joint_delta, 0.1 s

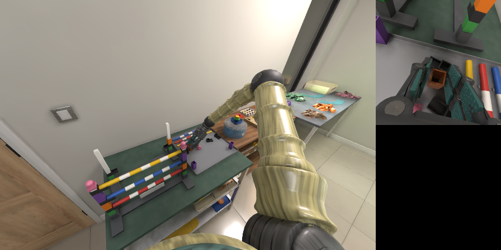R joints 121 45 7 87 12 -54 49, 725 -428 58, 1 70 -71, 100 -1 0, 36. Torso joints 678. Base. Camera 126 -46 744, 71 -42 -57, -51 -86 0

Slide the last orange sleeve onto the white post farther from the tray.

R501500500501500500500485 B500500500
